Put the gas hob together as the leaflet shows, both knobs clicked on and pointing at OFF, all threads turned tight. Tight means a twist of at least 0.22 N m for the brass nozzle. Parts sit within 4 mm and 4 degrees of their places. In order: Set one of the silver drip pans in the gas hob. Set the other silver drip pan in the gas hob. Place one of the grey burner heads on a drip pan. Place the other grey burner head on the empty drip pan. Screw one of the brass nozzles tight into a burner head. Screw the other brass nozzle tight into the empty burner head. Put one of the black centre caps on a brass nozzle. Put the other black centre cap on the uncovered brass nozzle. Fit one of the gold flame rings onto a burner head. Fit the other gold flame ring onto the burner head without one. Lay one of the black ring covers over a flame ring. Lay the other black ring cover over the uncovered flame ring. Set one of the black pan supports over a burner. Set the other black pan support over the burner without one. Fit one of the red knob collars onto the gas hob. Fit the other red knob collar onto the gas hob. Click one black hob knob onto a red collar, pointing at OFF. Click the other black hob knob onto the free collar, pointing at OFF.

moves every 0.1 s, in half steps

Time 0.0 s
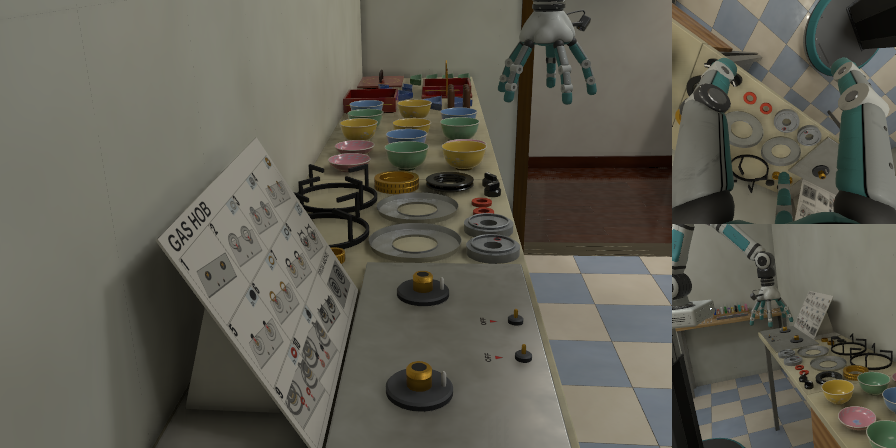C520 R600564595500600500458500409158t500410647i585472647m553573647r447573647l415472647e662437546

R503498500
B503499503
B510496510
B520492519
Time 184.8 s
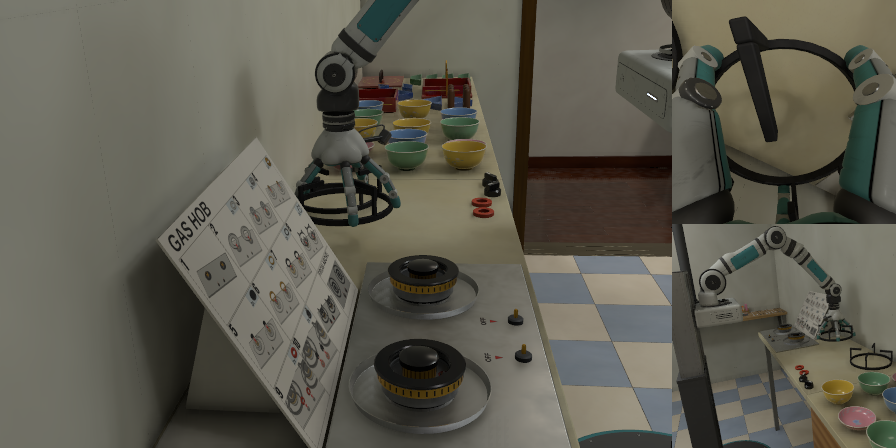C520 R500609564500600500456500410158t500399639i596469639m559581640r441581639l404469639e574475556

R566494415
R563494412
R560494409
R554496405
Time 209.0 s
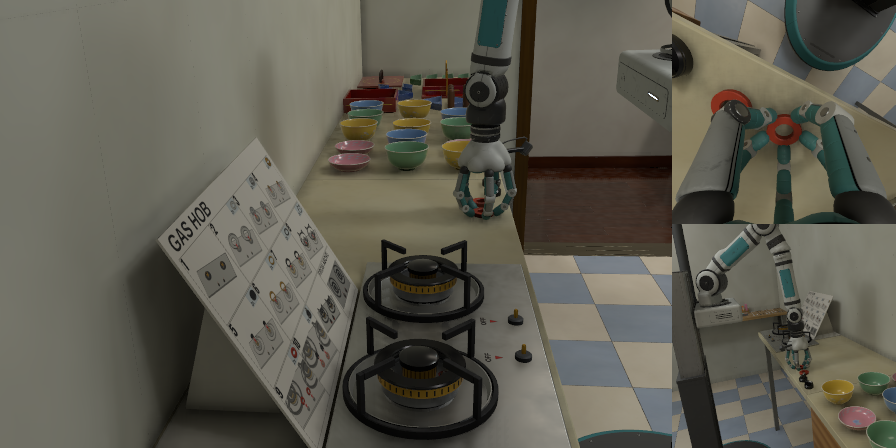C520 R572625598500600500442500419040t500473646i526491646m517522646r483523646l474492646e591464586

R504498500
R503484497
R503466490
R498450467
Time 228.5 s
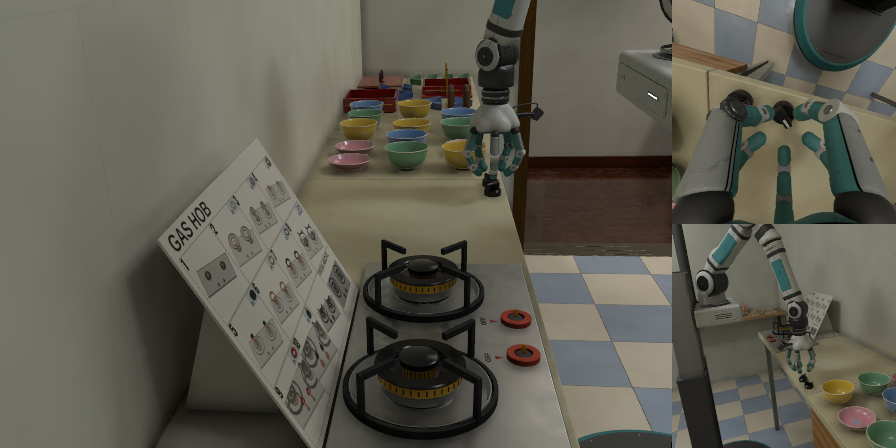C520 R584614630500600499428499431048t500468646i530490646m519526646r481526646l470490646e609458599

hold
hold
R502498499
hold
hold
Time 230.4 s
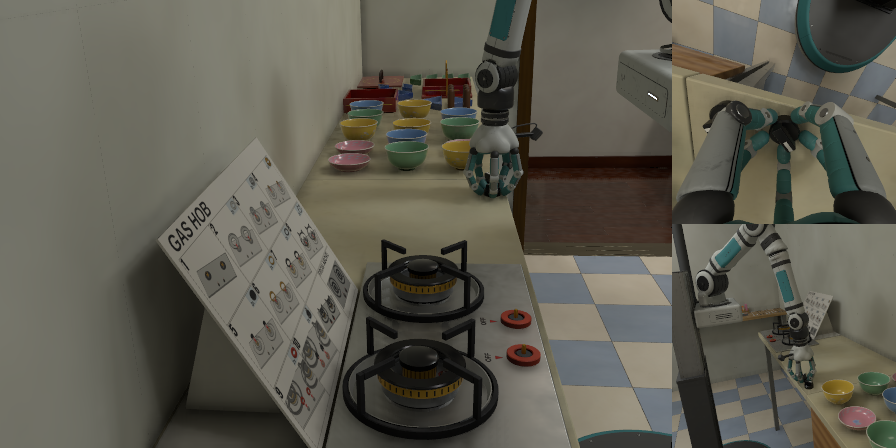C520 R584625629500600500428500430036t500475646i524492647m516521647r484521646l475492646e605466604

Rt500504498i493502497m495494497r504494497l506502497
Rt500510494i485505491m490487491r509487491l514505492
Rt500515491i478507486m486481486r514482487l521507487
Ri479507487m487482487r513483488l520507488
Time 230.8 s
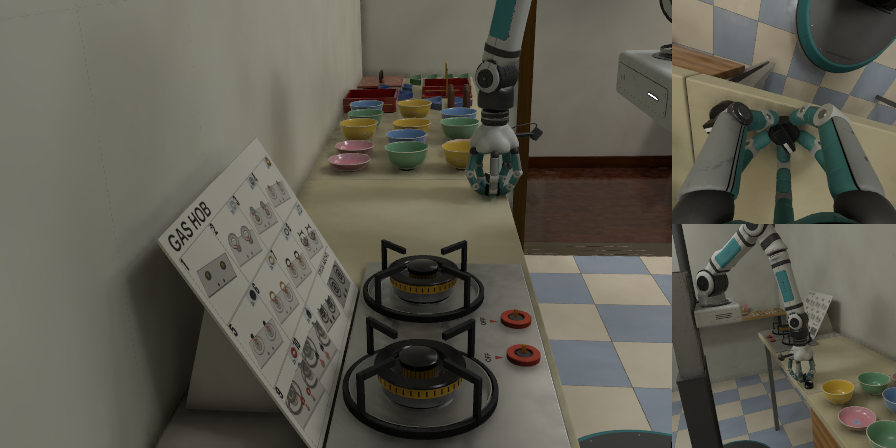C520 R584625629500600500428500430032t500476645i523493645m514520646r485519645l477492645e605466604

R500496496i480507489l519506490
R497488486500502500500t500513494m489482489r512484490l518506491
R491482469500504500500i480506489
R481480443500508500500
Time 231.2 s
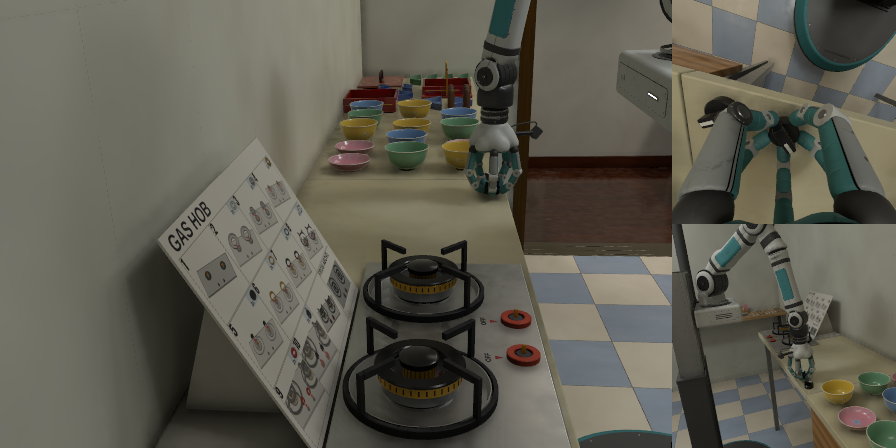C520 R583623626500600500427500431032t500476645i523493645m514520645r486519645l478492645e604464601

R470480420500512500500
R466482406500512500500t500514492i479507488m489482488l518507489
R468486399500512500500t500515492i478508487m488480487r513483489l520508489
R474488397500514500500t500516491i477508486r514483488l520508488
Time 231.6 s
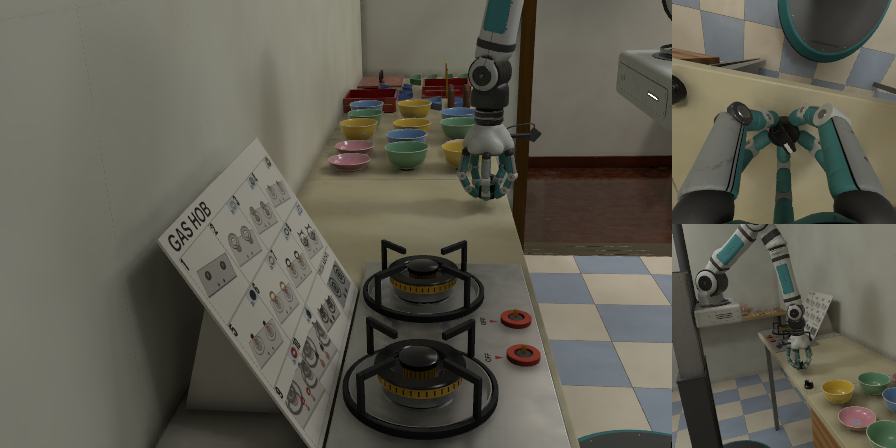C520 R575619607500600501421501438031t500477645i522492645m514519645r486519645l478492645e598459589

R478488397498514501500
R480488396499514503500
R482488396500514500500
R484488395500512500500
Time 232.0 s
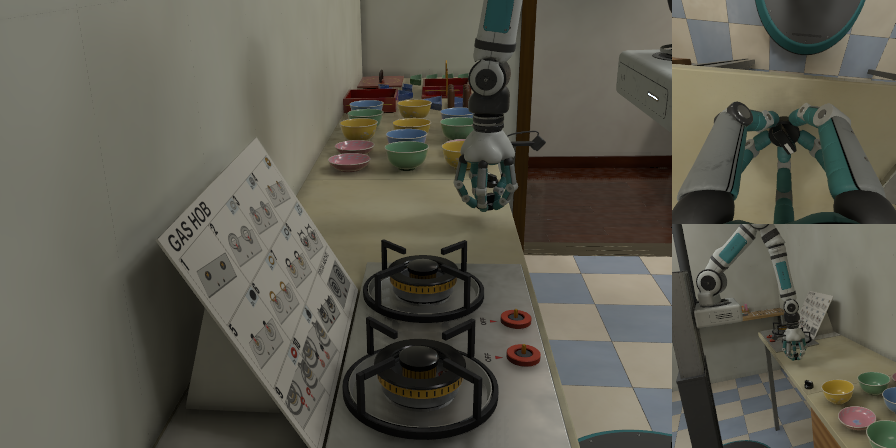C520 R571617583500600501415501447031t500477645i522493645m514519645r486519645l478493644e593456573

R484488397498514501500
R488490395498514501500
R486488396498514501500
R486488396498514501500
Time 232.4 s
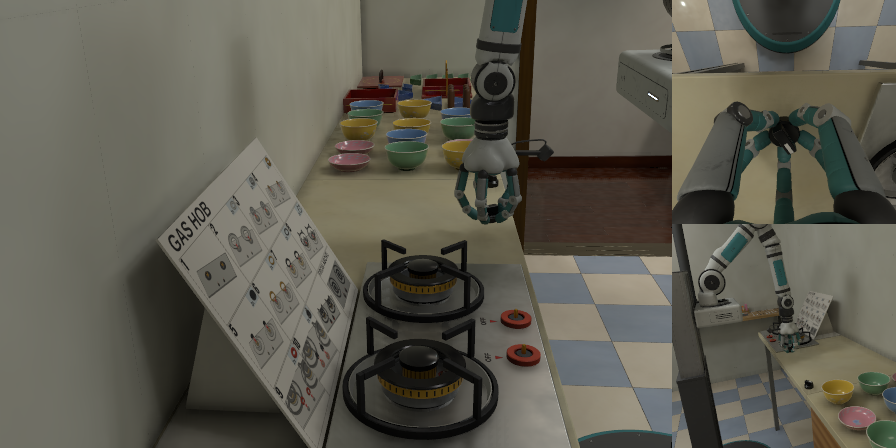C520 R567615560500600501410501456031t500477645i523493645m514519645r486519645l478493644e591453556

R488488395498514501500
R491488397498512501500m487479486r513482488l520506489
R489488397498512501500
R488488395498514501500
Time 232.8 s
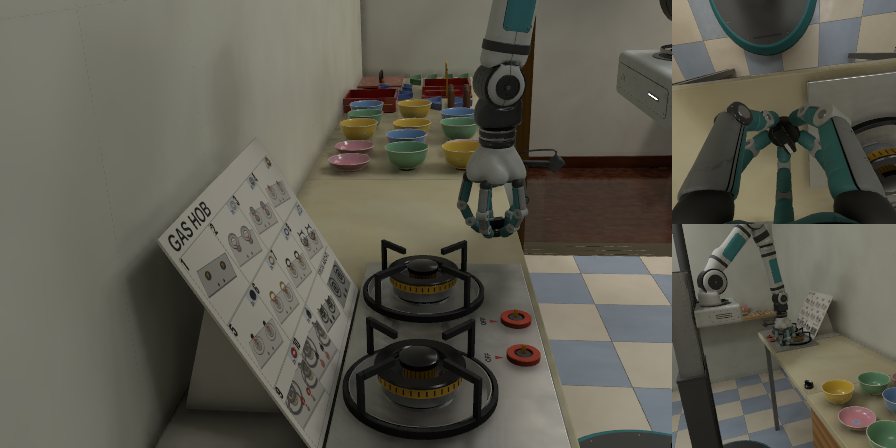C520 R564612536500600501406500465031t500477645i523493645m514519645r486519645l478492644e592452540

R488488395498514501500
R491488397498514501500
R491488397497514499500
R491488397499514498500
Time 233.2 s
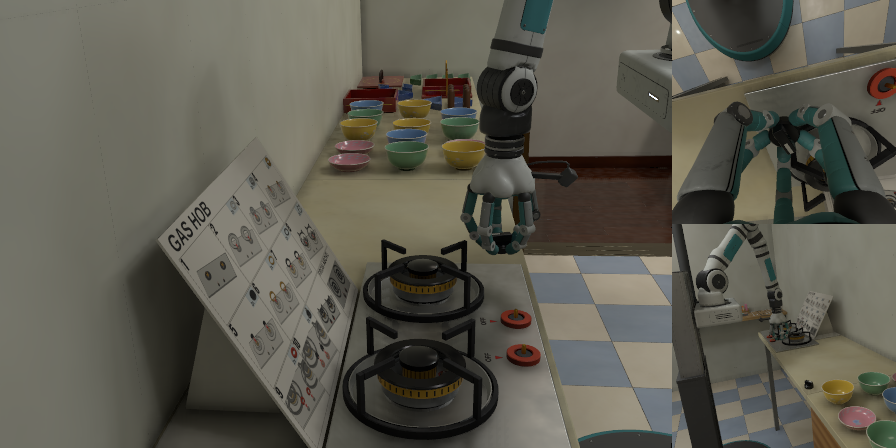C520 R562610513500600501403500475031t500477645i523493645m514519645r486519645l478492644e595452526

R489488397500514500500
R491488397498512501500
R493488396498512501500
R493486396498514501500m488479486
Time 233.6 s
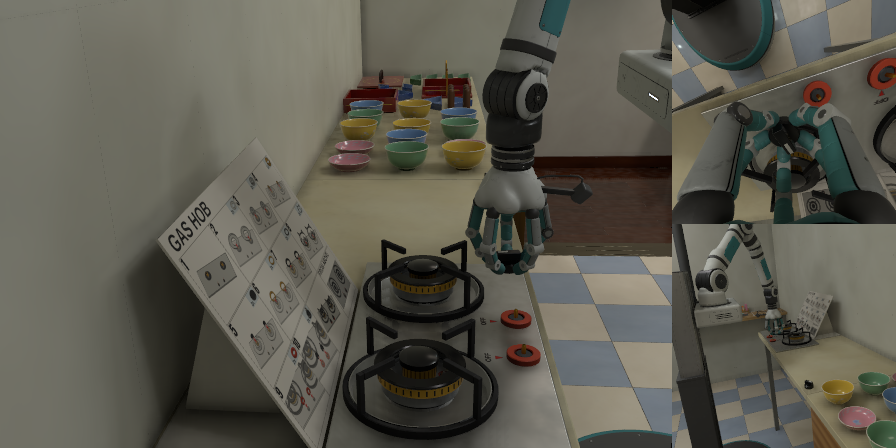C520 R560608489500600502401501485031t500477645i523493645m514519645r486519645l478492644e599455514

R491486397498514501500
R493488398498512501500
R493490398498512501500
R494494406498512501500
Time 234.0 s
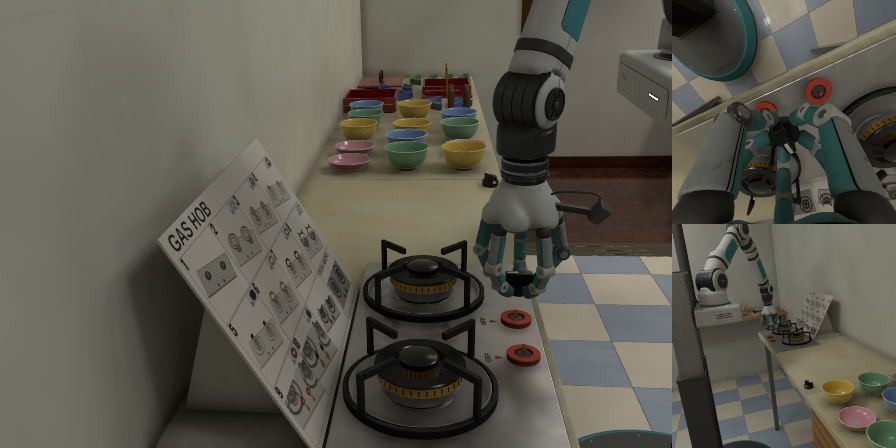C520 R558606466500600501400500496031t500477645i523493645m515519645r486519645l478492644e601459504

R495500419500510500500
R497514448500506500500
R499528475498504501500
R502536493
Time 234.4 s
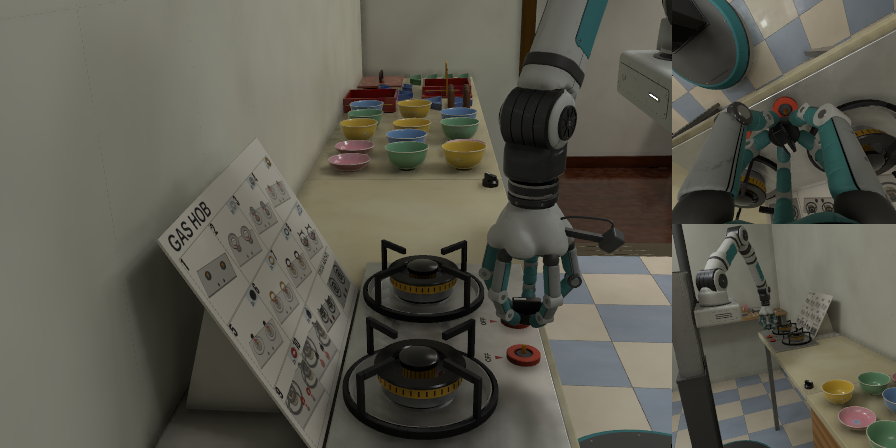C520 R557609453500600502400500501031t500477645i523493645m515519645r486519645l478492644e600466497

R502538499
R501526502
R501512502
hold
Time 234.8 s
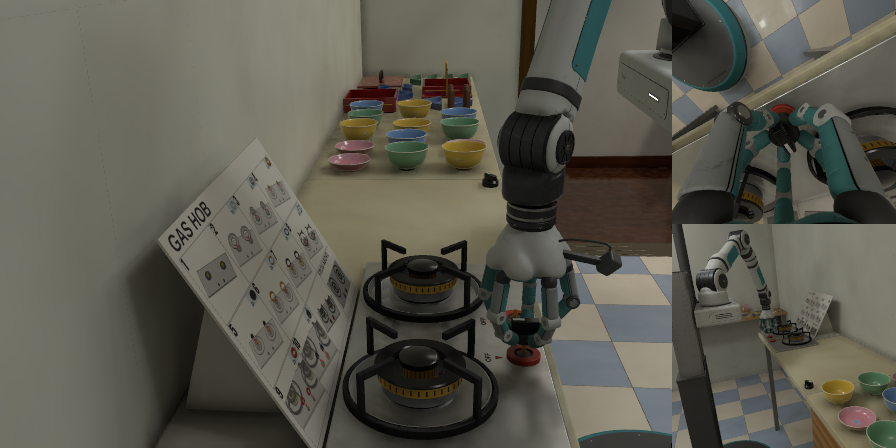C520 R556615452500600501400500502031t500477645i523493645m515519645r486519645l478492644e598470495

Rm488478486l519507490
hold
hold
hold
R503498503
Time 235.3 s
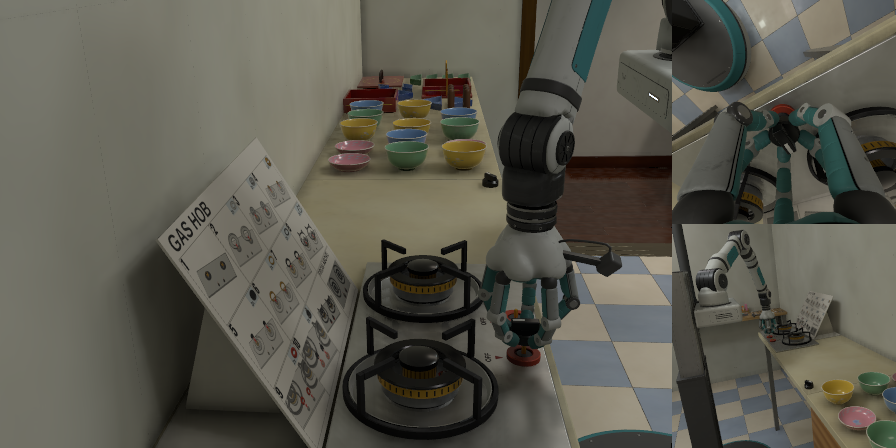C520 R556615452500600501400500502031t500477645i523492645m515519645r486519645l478492645e598470495

R502498506
hold
hold
hold
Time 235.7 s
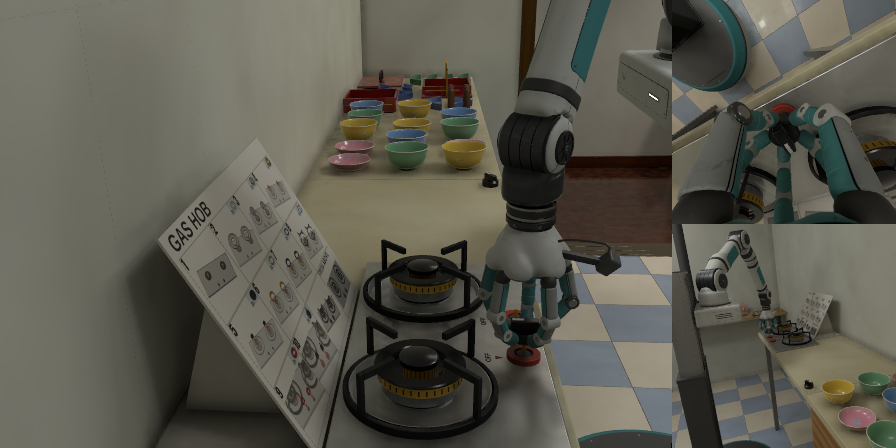C520 R556615453500600501400500501031t500477645i523492645m515519645r486519645l478493645e598470495

R505500502496500500500
R505502502491500499500
R503502503489500500500
R501502504492500501500i476509485r512483489l519506490
